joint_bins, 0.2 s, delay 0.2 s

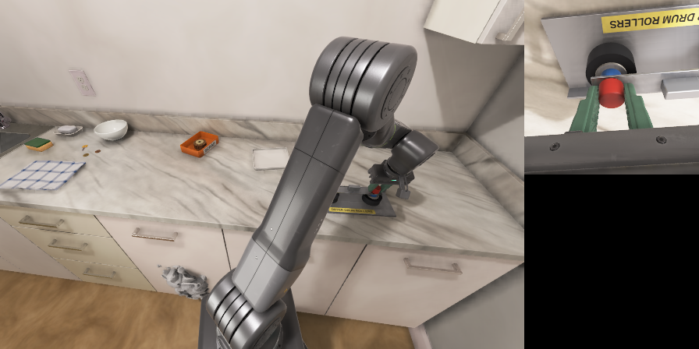R joints 55 37 78 17 51 -52, 382 -475 80, 34 -8 -94, 21 98 0, 27. Torso joints 466. Base. Camera -86 -14 600, 75 -10 -66, -13 -99 0

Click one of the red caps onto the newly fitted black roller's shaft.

128 128 128 128 128 128 101 128 128 128 128
